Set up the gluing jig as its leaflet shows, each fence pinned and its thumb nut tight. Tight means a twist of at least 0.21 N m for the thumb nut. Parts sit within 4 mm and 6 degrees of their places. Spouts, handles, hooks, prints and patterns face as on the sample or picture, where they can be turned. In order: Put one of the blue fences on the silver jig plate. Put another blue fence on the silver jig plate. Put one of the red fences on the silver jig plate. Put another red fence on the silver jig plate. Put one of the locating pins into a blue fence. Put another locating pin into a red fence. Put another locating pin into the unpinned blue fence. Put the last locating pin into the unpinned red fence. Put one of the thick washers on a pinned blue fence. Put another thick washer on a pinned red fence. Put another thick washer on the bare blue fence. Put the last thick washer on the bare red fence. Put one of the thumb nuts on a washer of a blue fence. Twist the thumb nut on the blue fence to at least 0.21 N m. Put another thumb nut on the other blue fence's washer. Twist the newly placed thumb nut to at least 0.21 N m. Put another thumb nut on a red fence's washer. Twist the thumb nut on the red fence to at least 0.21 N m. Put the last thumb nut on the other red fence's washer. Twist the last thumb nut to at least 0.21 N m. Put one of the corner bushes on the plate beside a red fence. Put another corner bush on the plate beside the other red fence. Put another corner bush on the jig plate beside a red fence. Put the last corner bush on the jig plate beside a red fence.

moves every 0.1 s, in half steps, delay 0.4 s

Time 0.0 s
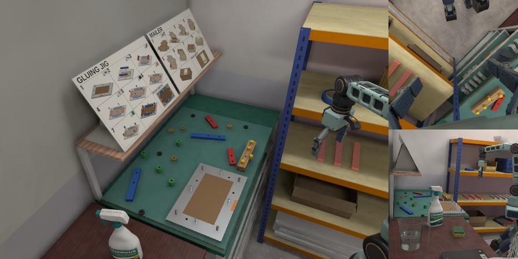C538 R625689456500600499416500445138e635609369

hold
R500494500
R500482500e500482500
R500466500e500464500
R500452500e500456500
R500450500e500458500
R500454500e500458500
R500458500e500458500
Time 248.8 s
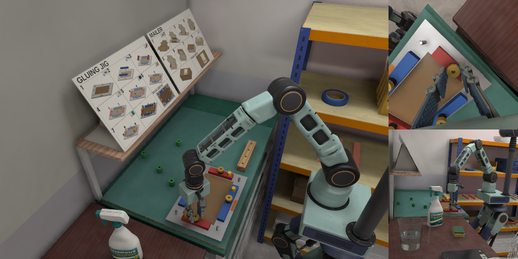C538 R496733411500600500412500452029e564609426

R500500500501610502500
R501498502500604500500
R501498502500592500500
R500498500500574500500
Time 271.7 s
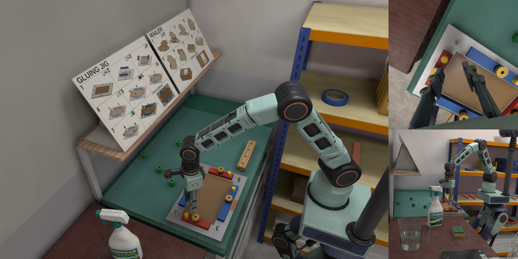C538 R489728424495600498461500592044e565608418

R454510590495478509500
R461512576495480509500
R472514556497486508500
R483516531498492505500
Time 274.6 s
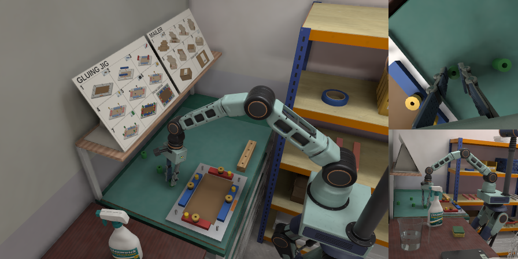C538 R468740463484598486432500574025e551629448

R517468388
R518470385
R518476390
R515480400
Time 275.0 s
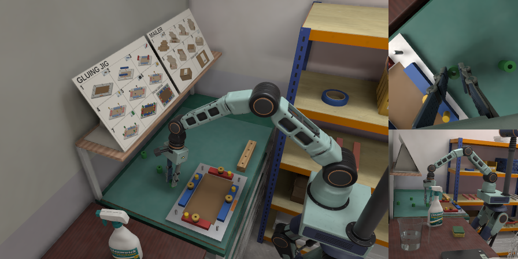C538 R470734454484598486433499574025e554623444

R512492427
R508504457
R503508481
hold
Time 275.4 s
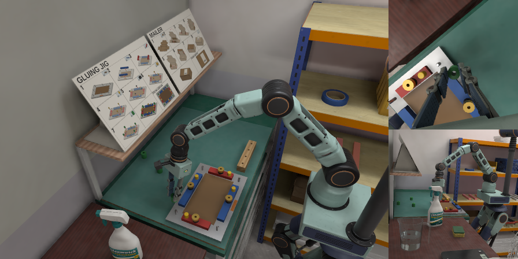C538 R474728430484598487433499574025e560614431

hold
hold
R500506500
R500512500
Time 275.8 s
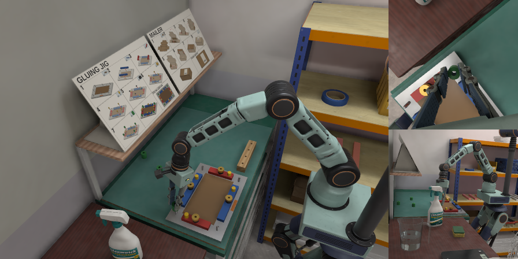C538 R475728422484598486432500574025e561612426

R500518500
R500520500
R500524500
R500528500
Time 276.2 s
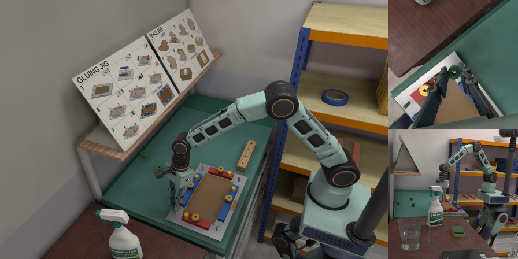C538 R475729422484598486432500574025e561613426

R500526500
R500520500
hold
hold
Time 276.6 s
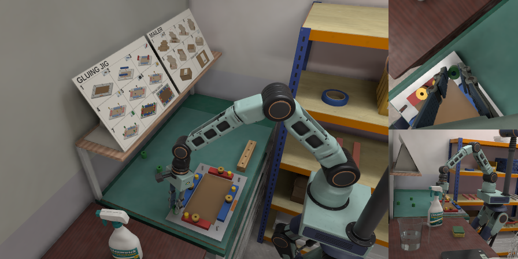C538 R475734422484598486432500574025e559614426

R500506500499500498519
hold
R500504500
hold
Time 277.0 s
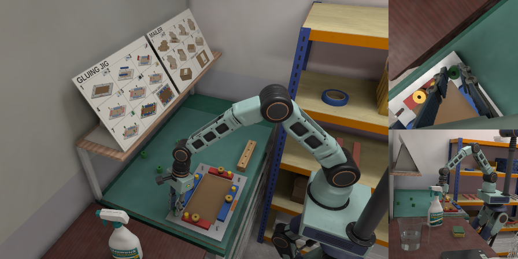C538 R475736422484598486432500574025e557616426

hold
hold
hold
hold
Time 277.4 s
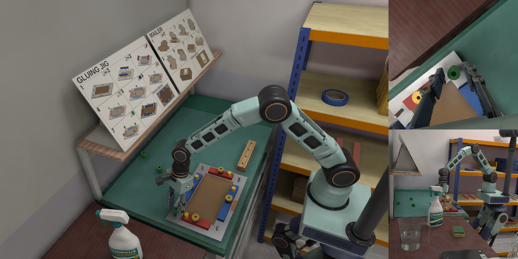C538 R475737422485598486432500574044e557616427

R501480502
R501464508499500503500
R500466535493506509500
R499484564487510515500
R498498586483514521500e528492584
R497508597482516523500e528500599
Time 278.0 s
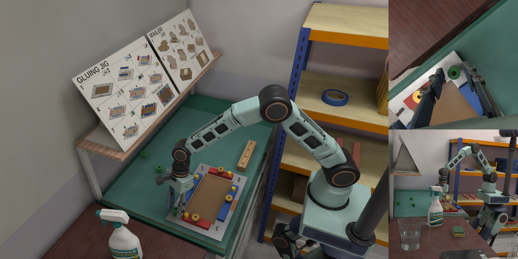C538 R475736422485598486432501574044e558616427

R493512604483518525500
R489512610484520524500
R481508611487522521500
R471502609490524517500
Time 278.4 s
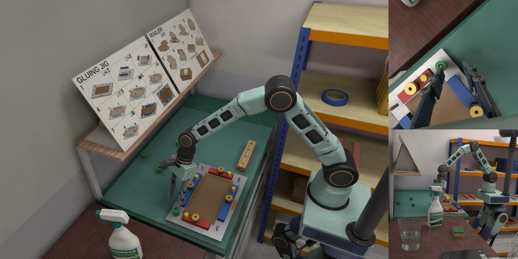C538 R475731433474594479438500578044e563612437

R457498602495526509500
R448492597499528503500
R444490583501528497500
R448492575502526495500
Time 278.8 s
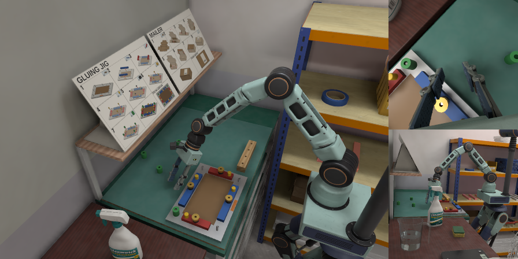C538 R472733457455585474450500587044e569616458

R461502552503518497500
R478508529504512498500
R490508513
hold
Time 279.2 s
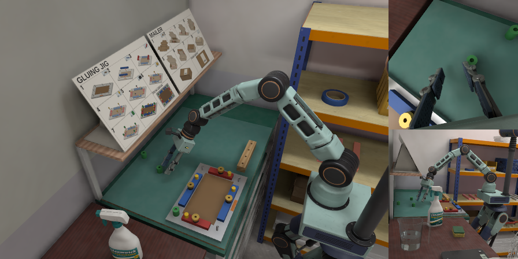C538 R461732478448583482469501595044e564622462

R501500502
hold
hold
hold
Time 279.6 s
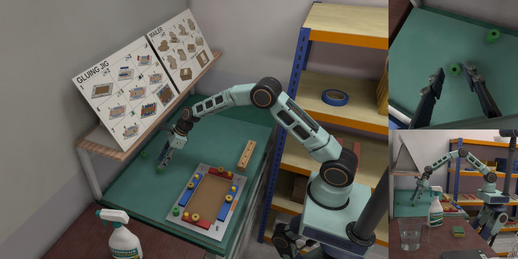C538 R455733486448585488478500597044e559627460

R495518498
R489532496
R487536495
R490526498
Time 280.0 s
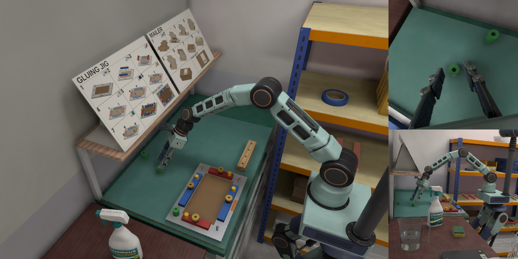C538 R456733486448585489478500598044e559627460

R496516500500502500500
hold
R499500498
hold
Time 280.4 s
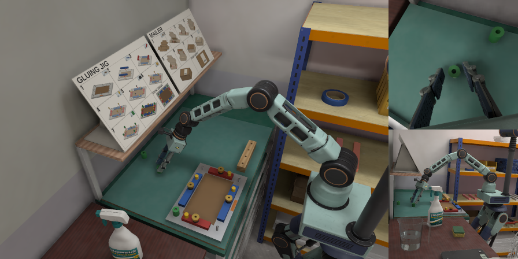C538 R454739485448585488478500597044e557630461

R500500500500500500460
R500500500500500500460
R500500500500500500460
R500500500500500500462
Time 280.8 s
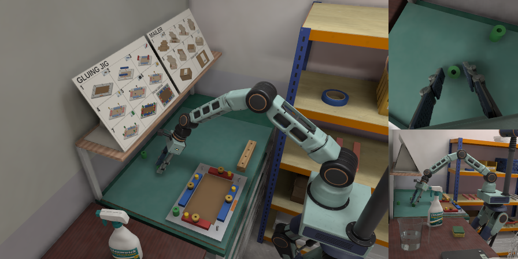C538 R453740485448585489479500598044e556632461

hold
hold
hold
hold
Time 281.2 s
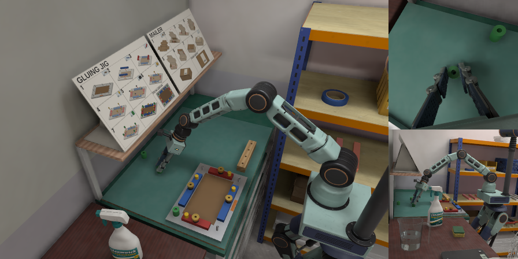C538 R453740485448585489479500598025e556632461

R512486502
R529472501
R558464499
R586468497
R603472497
R611474495497498499500e581440511
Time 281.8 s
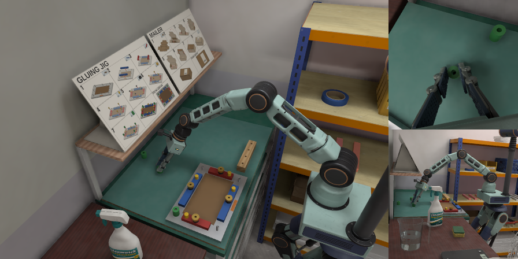C538 R454740485448585489479500598025e557631461

R613476494e584446507
R611478495499498498500e582450497
R606482493e573456492
R595486494e563464490
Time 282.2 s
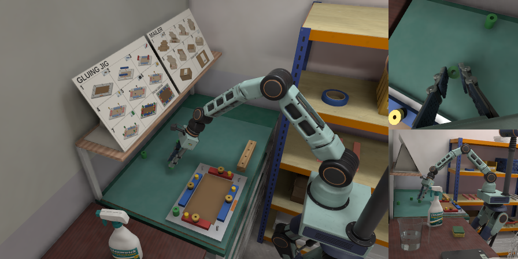C538 R471732485448585490479499598025e569617462

R566498497
R539508499
R517508499
hold
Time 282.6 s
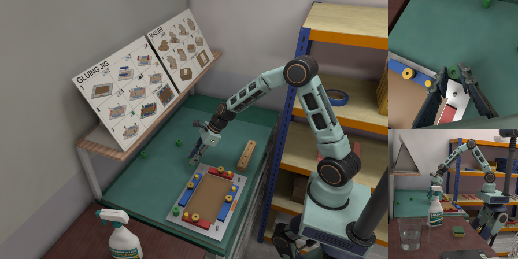C538 R495727484448584489478499598025e587606462

hold
hold
R500508500
R499514498
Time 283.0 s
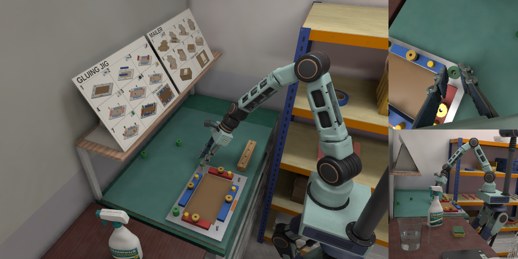C538 R505727483448585488478500598025e594603462

R499518498
R500518500
R501524502
R500530500
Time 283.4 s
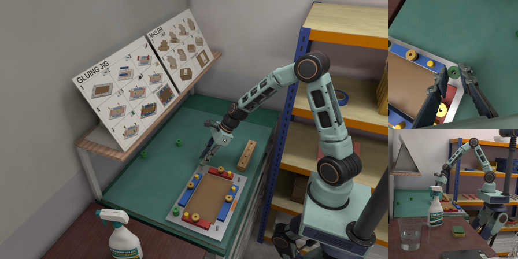C538 R505728483448585488478500598025e593604462

R500526500
R500518500
R500508500
hold
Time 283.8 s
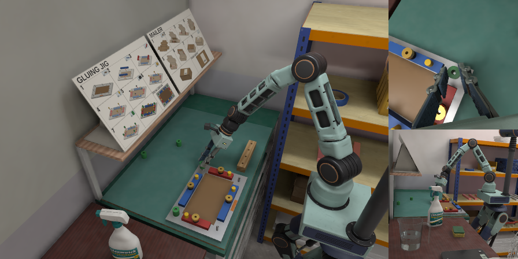C538 R505732483448585488478500598025e592606465

hold
R500506500500500500519
hold
hold
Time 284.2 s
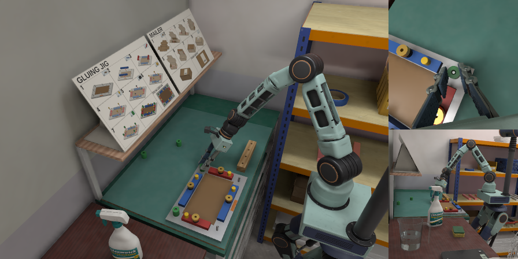C538 R505736483448585488478500598025e592608468

hold
hold
hold
hold
hold
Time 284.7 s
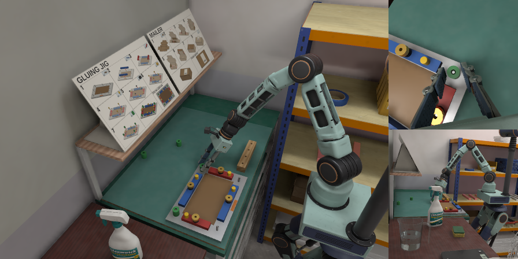C538 R505737483448585488478500598043e592608469

R501478502
R504460509500498500500
R513468534498486505500
R522486565496474511500
R528502584496470515500
R525508587494468516500e530558583
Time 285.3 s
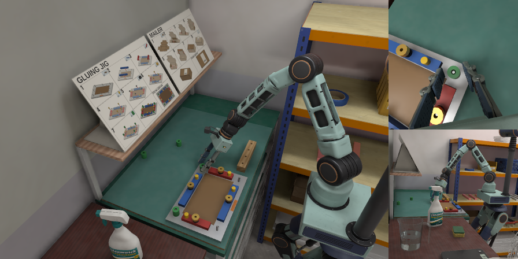C538 R505735483448585488478500598044e592607467

R513510595493470514500e514570583
R499512603496478511500e497576573
R469508600
R437502591501506497500
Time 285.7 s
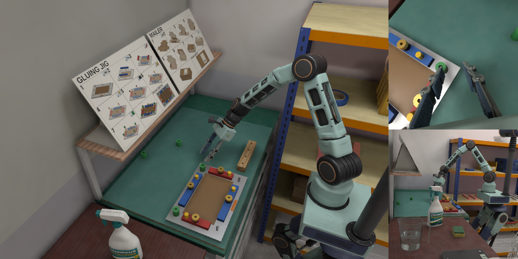C538 R509731495445581478463500593044e597611474

R409496572505522491500
R395492554508532488500
R391488545509536485500
R399492538507536486500
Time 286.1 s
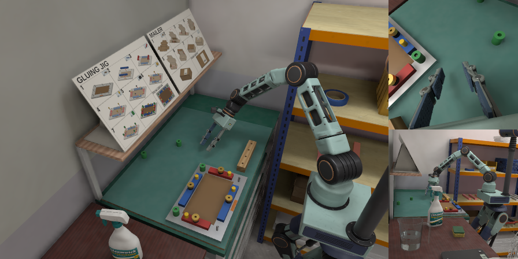C538 R508733517444575466448500585044e596626490

R424500526507528491500
R454508515505516496500
R480506509504508498500
hold
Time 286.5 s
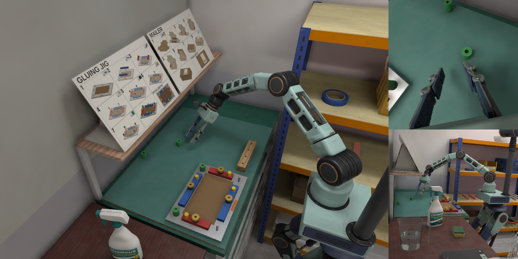C538 R488732530446582478465501594044e580635488

hold
hold
R492516497500502500500
R485530496
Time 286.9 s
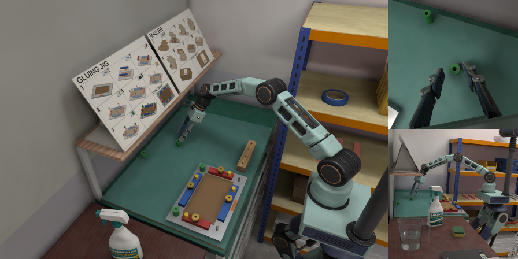C538 R477734534449585488477500597044e570640484

R486534497
R491526500
R496516500
hold
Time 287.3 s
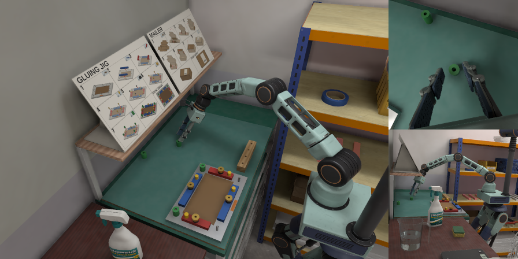C538 R476734534448585489478500598044e570640484

hold
hold
R500500500500500500460
R500500500500500500460
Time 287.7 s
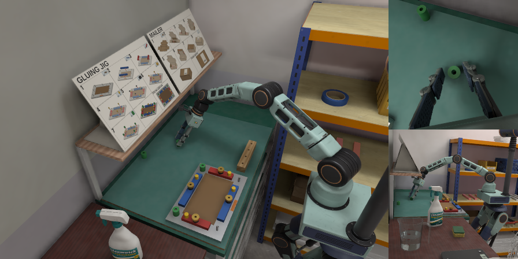C538 R474740533449585489479500598044e567644485

R500500500500500500460
R500500500500500500467
hold
hold
hold
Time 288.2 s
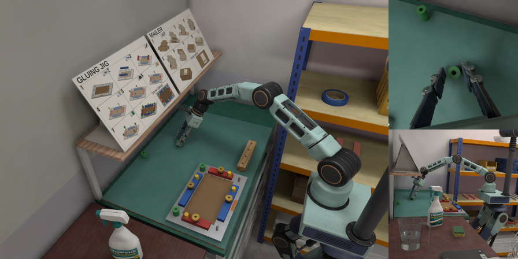C538 R474740533449585489479500598033e567644485

hold
R511484495
R526470484500498500500
R549464463500494500500
R568470440498490501500
R577474425498488501500
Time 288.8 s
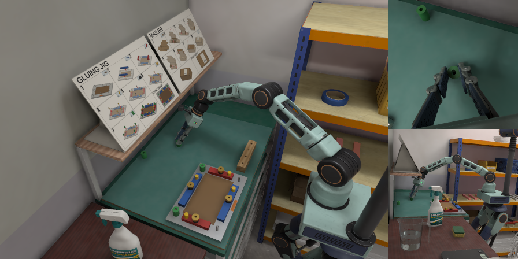C538 R474740533449585489479500598025e567644485

R579478420499486498500e561426476
R580480417499486498500
R583478416497486499500
R582478417497486499500
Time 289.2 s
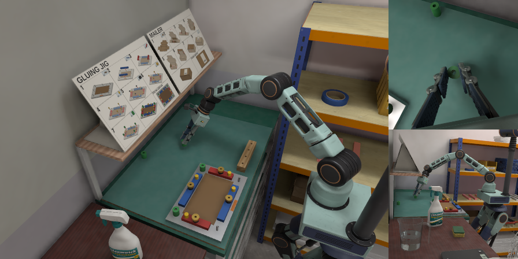C538 R484734525448585487475499597025e575630482

R582480417498486496500
R583480416498486496500
R583478416497486499500
R582480418497486499500
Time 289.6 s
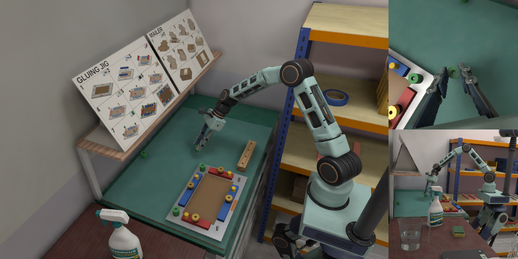C538 R501729508449584483466499594025e589614475

R581480419497488499500
R577484421497488499500
R572492425497488499500
R565506433497488499500
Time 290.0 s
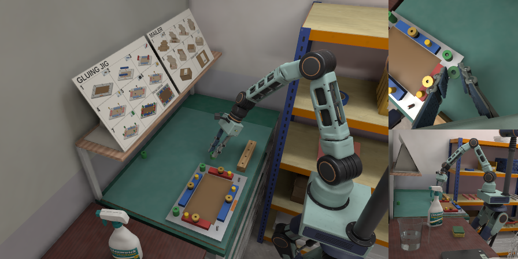C538 R520724490452585478458499591025e601602464

R554518444499490498500
R536528463
R518530481500496500500e504508524
R505520496e502508525
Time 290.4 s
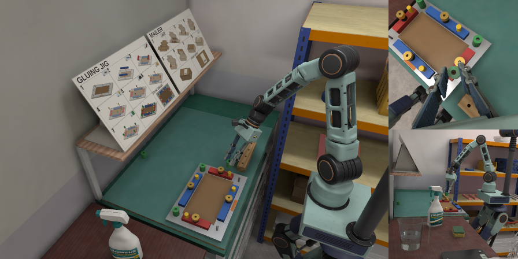C538 R537721473454585474450499587025e610595450

R501508502
hold
hold
R502506499
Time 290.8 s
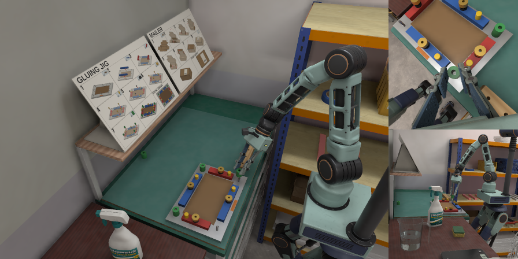C538 R545726464455585472446500584025e612594449

R503514501
R503518501
R501518502
R500524500
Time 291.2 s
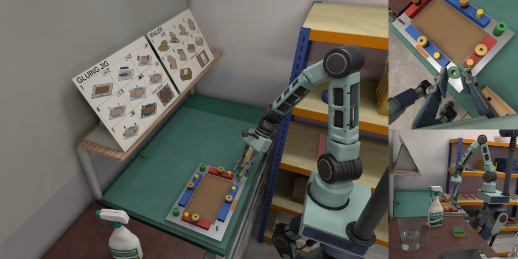C538 R545727465455585472446500584025e612594450

R500530500
R500526500
R500518500500502500500
hold
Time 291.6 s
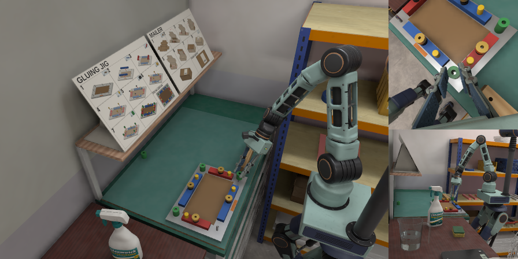C538 R546730465455585471446500584025e611596454

hold
R500506500499500498519
hold
R500504500
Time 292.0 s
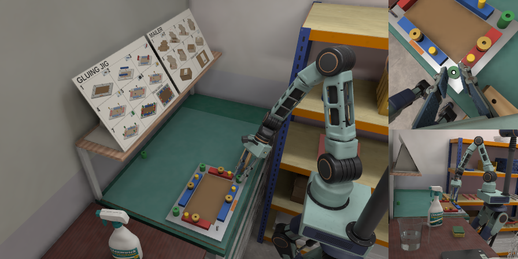C538 R545736465455585471446500584025e611598460

hold
hold
hold
R500480500
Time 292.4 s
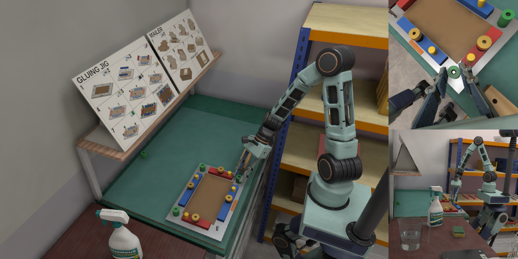C538 R546736465455585471447500584033e610599461

R494462502
R470454511499504503500
R443458525497510503500
R419474535498514505500
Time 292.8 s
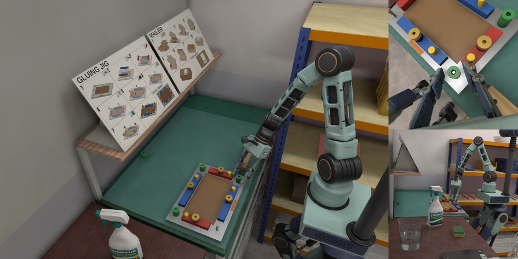C538 R546736465455585471446500584044e610599460

R406490541497518508500
R401500543497520508500
R395504545497520508500
R395504545498520510500e465536550
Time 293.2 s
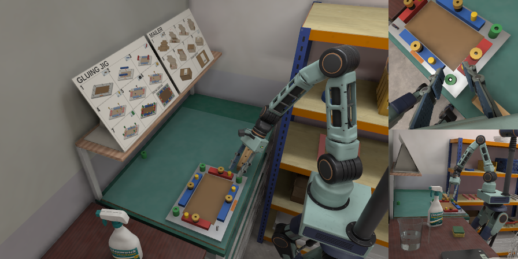C538 R539727467453584472450500586044e610596454

R398506546498520510500e466538547
R396504547498520510500e458538540
R396506543500520509500e455538533
R395506544500522509500e452540530
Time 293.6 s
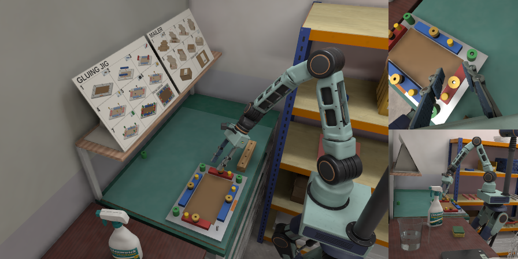C538 R518727476446581477461500592044e602601462

R395506545500520509500
R396504547500520509500
R395504545500520509500
R395506545500522509500
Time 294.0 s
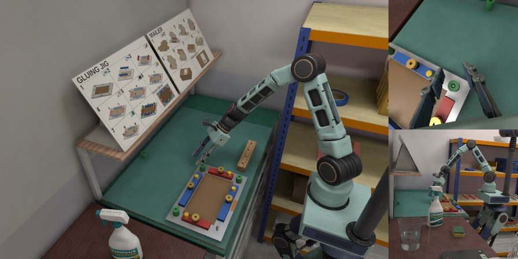C538 R496728486439578484475501597044e593609470

R395506545502522510500
R397506545502520510500
R399506544501520508500
R405508541501520508500
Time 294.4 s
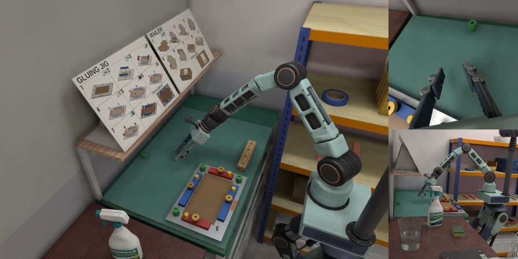C538 R473729495433574492489501599044e580618473

R415510535501518508500
R442514527502512506500
R466516517502508504500
R486512508
